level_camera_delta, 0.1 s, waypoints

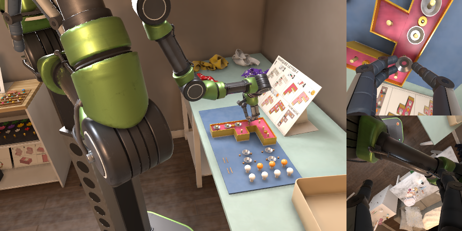R -219 137 430, 0 100 0, 89 0 -45, 126, tips 0 -75 146, 12 74 147, -12 74 147. L 324 848 1186, 1 100 -3, -42 3 91, 26, tips 0 23 145, 12 -21 146, -12 -20 147. Base. Camera 1736, -5 56 83, 100 9 0

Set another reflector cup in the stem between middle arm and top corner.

R500500500 L499508499500500500486t500491497i500508498m500508497 B500500500
